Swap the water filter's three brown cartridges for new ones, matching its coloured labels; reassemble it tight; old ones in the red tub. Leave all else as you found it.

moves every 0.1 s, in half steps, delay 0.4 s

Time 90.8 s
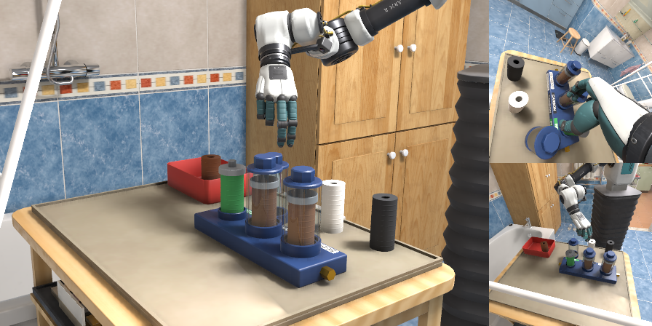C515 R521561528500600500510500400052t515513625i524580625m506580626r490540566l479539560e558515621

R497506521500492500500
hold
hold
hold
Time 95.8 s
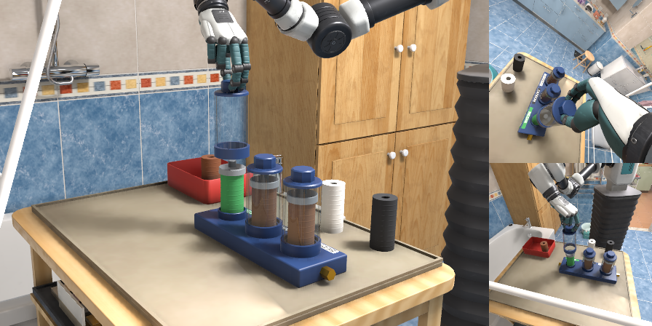C515 R496534525500600500540500408029t516524624i524568625m506569625r490542556l478542551e549511583

R504566501500478500500
R502566501500472500500
R502564501500468500500
R504560501500466500500
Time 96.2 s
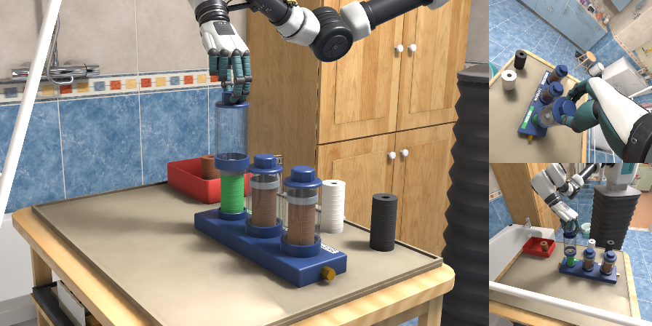C515 R497542525499600499543500410029t516524624i524568625m506569625r490542556l478542551e550514584

R506544500500472502500
R506528500500482502500
R505516503500492502500
R505512503500500500500
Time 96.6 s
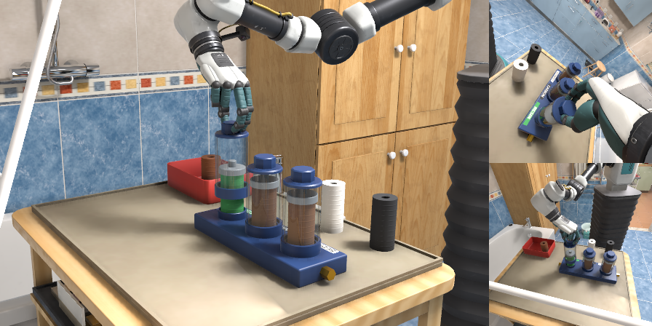C515 R496556525500600499560499420029t516524624i524568625m506569625r490542556l478542551e551515576

R503506503500522502500
R505500503500542502500
R504498501500560502500
R504498501500574500500
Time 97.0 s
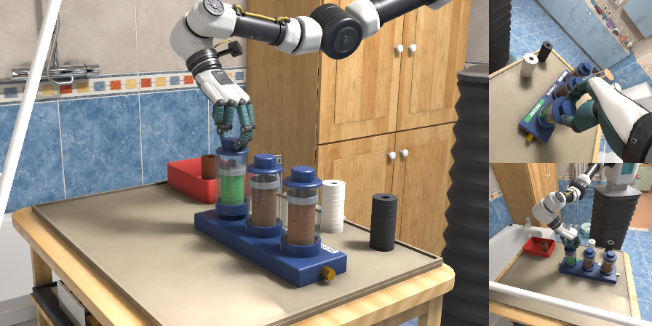C515 R496563525500600499569499427029t516524624i524568625m506569625r490542556l478542551e551511568

R504498499498586500500
R504498499498590500500
R504498499498590500500
R506498499498592500500
